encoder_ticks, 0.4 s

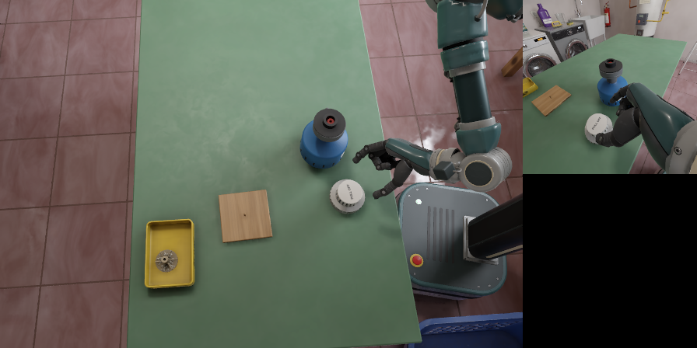R joints 105 2 -113 121 -125 100 11, 464 96 93, 54 36 -76, 55 -84 0, 47, tips 15 4 124, 15 89 125, 7 43 74, -10 40 66, -21 40 59. Torso joints 635. Base. Camera 635 431 915, 6 -35 -94, -99 -16 0
3248,2073,759,3423,622,3191,2179,47,15,4,124,15,89,125,7,43,74,-10,40,66,-21,40,59,635,0,0,2048

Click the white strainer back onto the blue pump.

3225,2059,736,3417,597,3185,2192,47,15,4,124,15,89,126,7,44,73,-10,40,66,-21,40,59,635,0,0,2048
